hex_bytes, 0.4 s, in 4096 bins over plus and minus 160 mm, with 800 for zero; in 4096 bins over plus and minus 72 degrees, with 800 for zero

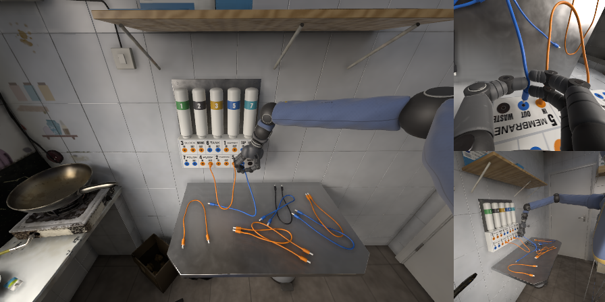R 87 559 722, -29 95 12, -96 -28 -10, 0, tips 0 -14 159, 15 8 161, -15 9 160. Base. Head 7 31. Camera 773, 0 52 86, 100 0 0

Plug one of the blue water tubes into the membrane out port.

800800800800800800FFF800800800800800800800800800800800800800800
